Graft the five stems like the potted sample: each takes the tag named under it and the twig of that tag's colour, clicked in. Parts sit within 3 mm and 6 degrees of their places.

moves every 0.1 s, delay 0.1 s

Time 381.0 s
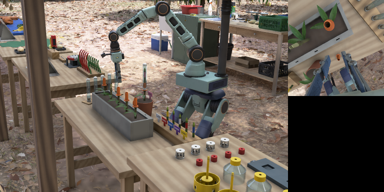C518 R463661829510600502478500597040e531545834

R535538507500511504500
R533538507500510504500
R530538505500510503500
R524536505500509503500
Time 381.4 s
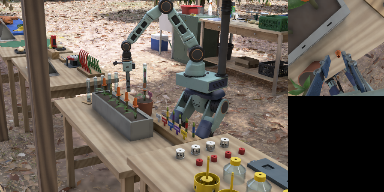C518 R479677832504600500494500600040e535542834

R517531503500506502500
R509521502500504501500
R503509501
hold
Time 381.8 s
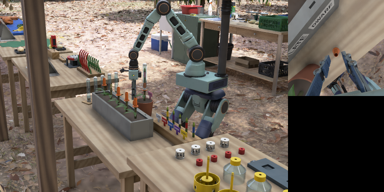C518 R486690833501600500504500600040e532545834

hold
hold
R500512499
R500523499
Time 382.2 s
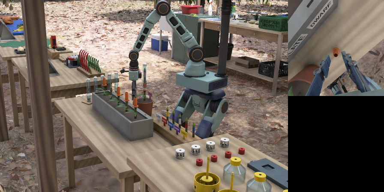C518 R486691834500600500505500600040e531545834

R500525499
R499518500
R500510500500500501500
hold
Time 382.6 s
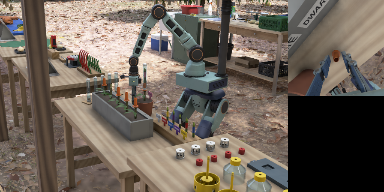C518 R486700833501600500505500600040e525551833

hold
hold
R500500500500500500475
hold
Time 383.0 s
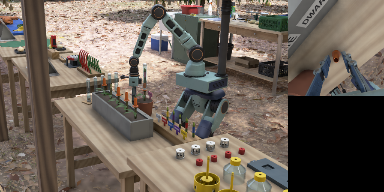C518 R486700833500600500505500600040e524551833

hold
hold
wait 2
R500499500
R500494500
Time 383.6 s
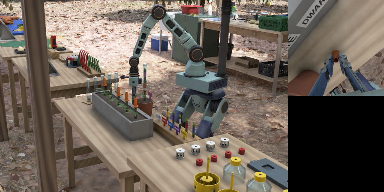C518 R486700833500600500505500600018e524551833

R499486499500501500500
R494470494500507500500e519484499
R490460490500512500500e524481495
R492470492500509500500
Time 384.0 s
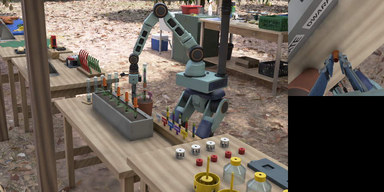C518 R486694832500600500509500600018e529547833

R498490497
hold
hold
R495485496500505500500
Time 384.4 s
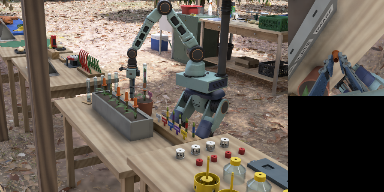C518 R483686830500600500517500599018e533543832

R489470490500510500500
R486461485500513500500
R483461483500514499500
R480461480500514499500
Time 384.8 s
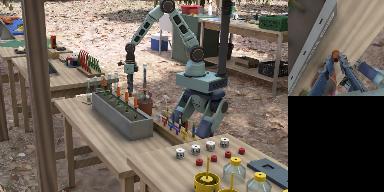C518 R479675826500600500529500596018e539540829

R478462478500514500500
R477465477500514500500
R476466476500514500500
R474469474500514500500
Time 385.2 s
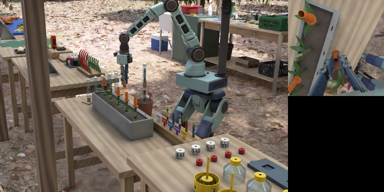C518 R470659817500600500549500587018e542539825

R473471473500514500500
R471476472500513500500
R472482472500513500500
R478495477500510500500
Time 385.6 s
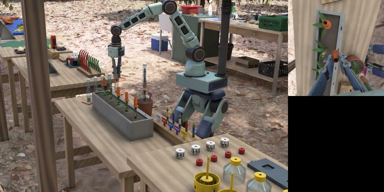C518 R458646806501600500566499575018e538542819

R485506485500507500500
R492507493
hold
hold
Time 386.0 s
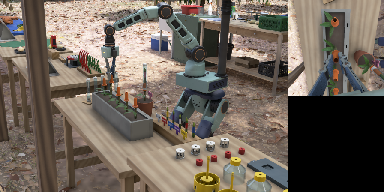C518 R451646798502600501574498567018e532548815

R500500500499500501500
hold
hold
R500502500501500500500
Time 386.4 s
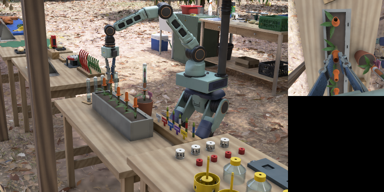C518 R451646798501600500574500567018e532547815

R500505500
R500510500
R500514501500500501500
R500520501
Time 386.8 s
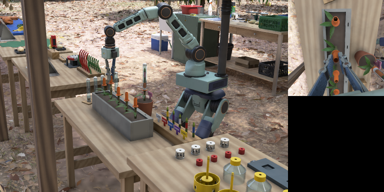C518 R451648798501600501574499567018e532548815

R500523500
R500519500
R500513500
R500507500500500500500
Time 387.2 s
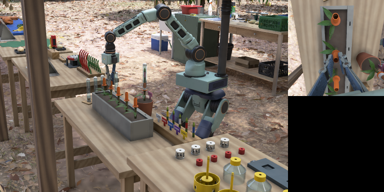C518 R451657799500600501574500567018e530550814

hold
hold
R500500500500500500510
hold
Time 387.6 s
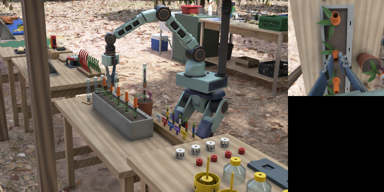C518 R451658799500600501574500567018e529550814

hold
hold
R500492500
R500477500
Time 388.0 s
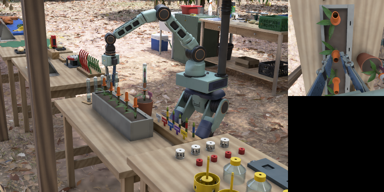C518 R451658799500600501574499567028e529550814

R508470493500501500500
R524477481500502500500
R536486471500503500500
R541495468500504500500
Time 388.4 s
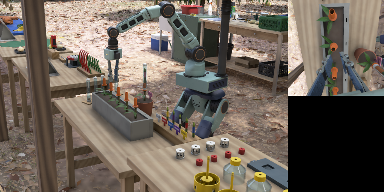C518 R458648793500600500575500566028e535545814

R542503468500504499500
R542506467500504499500
R541507467500504499500
R541508468500504499500
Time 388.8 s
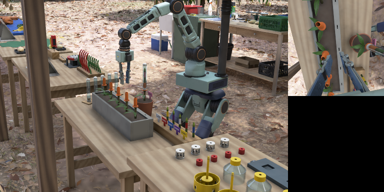C518 R476649779500600501579500561028e547539810

R542510467500504500500
R541511468500504500500
R542512468500504499500
R541513468499504499500
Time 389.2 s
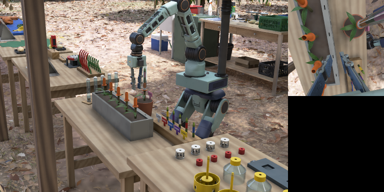C518 R494653765500600501583500556028e555537807

R540514469499504500500
R541515468500504500500
R539517469500504499500
R538520470499504499500e505505486
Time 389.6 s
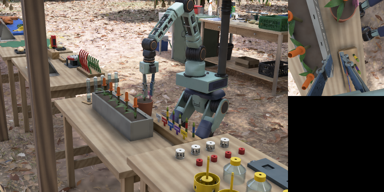C518 R512659751500600501586500551028e561537802

R531520476499503500500
R522520483500502500500
R514516490
R505508496499501500500
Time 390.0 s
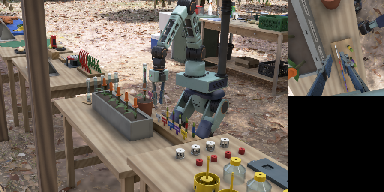C518 R524668742500600501588499547028e563539795

hold
hold
hold
hold
R500522500
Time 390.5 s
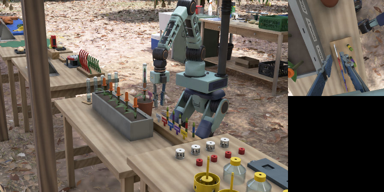C518 R524669741500600500589500546028e563540794

R501543500
R501547500
R500534500
R500519501
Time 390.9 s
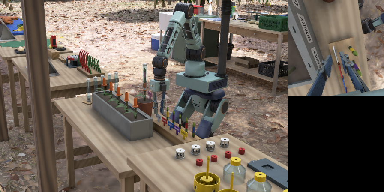C518 R525683741500600500589500546028e559546787

hold
R500499501500500500500
hold
R500500500
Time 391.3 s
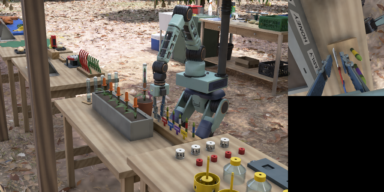C518 R525688741500600500589500546028e557548784

R500500500500500500472
hold
hold
hold
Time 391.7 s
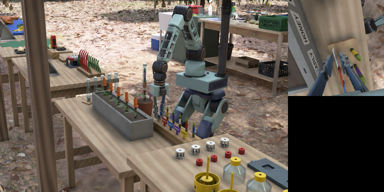C518 R525688741500600500589500546018e557548784

hold
hold
R500499500
R500493500
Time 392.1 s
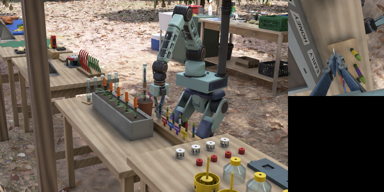C518 R525688742500600500589500546002e557548784

R500485500
R500479500
R499476502
R491469510
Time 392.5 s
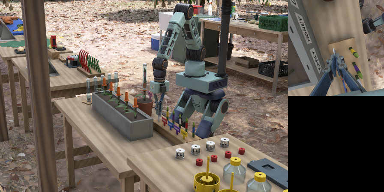C518 R525682741500600500589500546002e559545787

R483466518
R486477514
R495493505
hold
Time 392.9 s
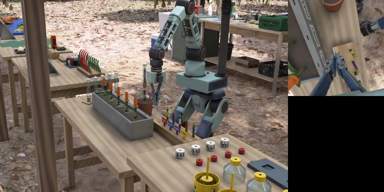C518 R520670747500600500589500546002e561540796

hold
R492487508
R484473517
R477466526
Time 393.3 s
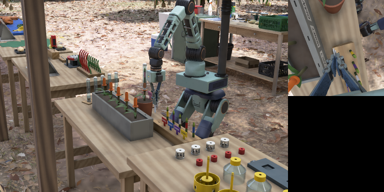C518 R518668748500600501589500546002e562539797

R474468529
R470471532
R468476534
R467481534
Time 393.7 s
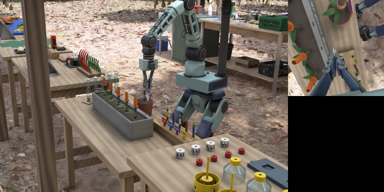C518 R507654760500600500589500546002e563534807

R466484537
R465489537
R465494538
R464500538
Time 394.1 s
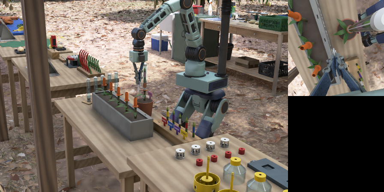C518 R493647776500600500589500546002e560533813

R464505538
R465512537
R467518535501500501500
R471525531e473513503
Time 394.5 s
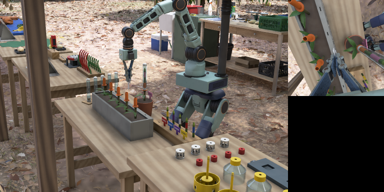C518 R477649792501600500589499546002e551536814

R475530527
R482529520
R489523512
R495514506
